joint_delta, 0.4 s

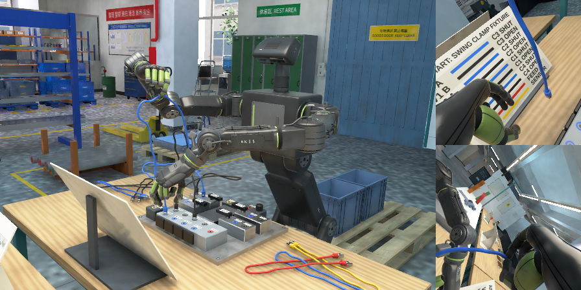R joints 90 17 -44 57 110 -67 -55, 615 3 477, 32 56 -76, -3 81 59, 0, tips 18 36 107, 19 52 109, 7 45 63, -10 43 56, -22 42 51. L joints 90 27 -93 68 90 -47 21, 641 73 179, -8 -19 -98, -91 42 0, 34, tips 15 -22 124, 24 -72 125, 6 -72 125, -10 -40 66, -21 -39 60. Torso joints 450. Base. Camera 1321 975 612, -68 -70 -23, -72 69 3

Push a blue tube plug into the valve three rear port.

R500500500499500500500500t500508496i501493496m500500500r500500500l500500500 L500500500500500500500499t500499500i500500500r500500499l500500500 B500500500
